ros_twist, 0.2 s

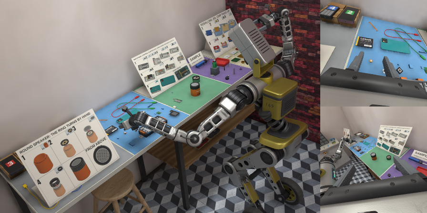R 325 -287 365, 47 82 -34, 87 -50 0, 110. L 481 659 83, 84 2 -54, 2 -100 -1, 56. Base. Camera -895 1369 1125, 69 -49 -53, -64 -76 -13

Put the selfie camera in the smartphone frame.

right_twist: {linear: {x: 0.000, y: 0.000, z: 0.000}, angular: {x: 0.00, y: 0.00, z: 0.00}}
right_gripper: {position: 0.110}
left_twist: {linear: {x: 0.022, y: 0.010, z: -0.093}, angular: {x: -0.02, y: 0.12, z: 0.14}}
left_gripper: {position: 0.056}
cmd_vel: {linear: {x: 0.000, y: 0.000}, angular: {z: 0.00}}
